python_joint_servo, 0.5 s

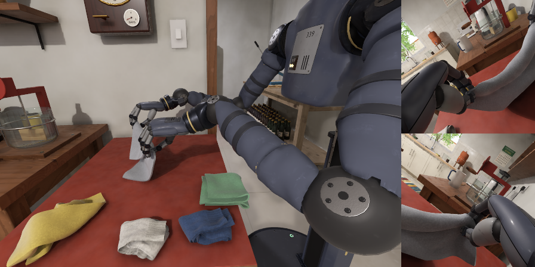R joints 23 25 -23 95 32 -35 6, 660 -149 938, 50 27 -82, 78 27 57, 0, tips 17 42 123, 22 56 126, 4 54 124, -13 50 121, -27 52 109. L joints 35 31 -63 117 -13 -74 75, 550 68 937, 47 -11 -87, -88 -5 -47, 0, tips 17 -43 122, 21 -59 126, 4 -57 125, -12 -52 121, -28 -53 109. Torso joints 734. Base. Camera 417 548 1161, -1 -94 -35, -100 2 -3
right.servo_j([0.408, 0.440, -0.404, 1.664, 0.551, -0.609, 0.096])
right.gripper.move(0.000)
right.move_thumb(0.017, 0.042, 0.123)
right.move_index(0.022, 0.056, 0.126)
right.move_middle(0.004, 0.054, 0.124)
right.move_ring(-0.013, 0.050, 0.121)
right.move_little(-0.027, 0.052, 0.109)
left.servo_j([0.614, 0.546, -1.097, 2.049, -0.233, -1.292, 1.316])
left.gripper.move(0.000)
left.move_thumb(0.017, -0.043, 0.122)
left.move_index(0.021, -0.059, 0.126)
left.move_middle(0.004, -0.057, 0.125)
left.move_ring(-0.012, -0.052, 0.121)
left.move_little(-0.028, -0.053, 0.109)
torso.move(0.734)
base.move(0.000, 0.000, 0.000)

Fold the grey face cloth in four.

right.servo_j([0.229, 0.446, -0.387, 1.706, 0.502, -0.450, 0.081])
right.move_thumb(0.017, 0.058, 0.116)
right.move_index(0.020, 0.044, 0.121)
right.move_middle(0.005, 0.051, 0.123)
left.servo_j([0.483, 0.574, -1.179, 2.056, -0.441, -1.250, 1.441])
left.move_thumb(0.017, -0.056, 0.116)
left.move_index(0.020, -0.046, 0.121)
left.move_middle(0.004, -0.051, 0.122)
torso.move(0.735)
